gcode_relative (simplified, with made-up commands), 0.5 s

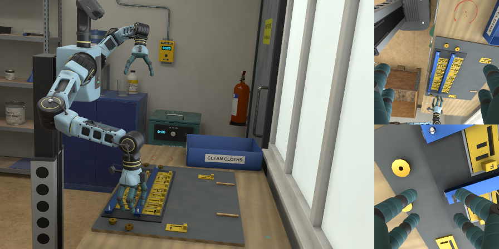R 311 -593 72, 6 -2 -100, 49 87 1, 46, tips 19 -31 131, 19 31 131, -19 31 131, -19 -31 131. L 302 139 445, -1 -34 -94, 100 0 -1, 112, tips 19 66 131, 19 -66 131, -19 -66 131, -19 66 131. Base. Camera 330 -1801 652, 12 97 -23, 99 -10 7

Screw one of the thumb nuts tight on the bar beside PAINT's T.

T1 G91 G1 X7.5 Y-39.6 Z-19.0 A-0.3 B-0.4 C11.1 S46.7
T2 G91 G1 X0.1 Y-0.6 Z0.1
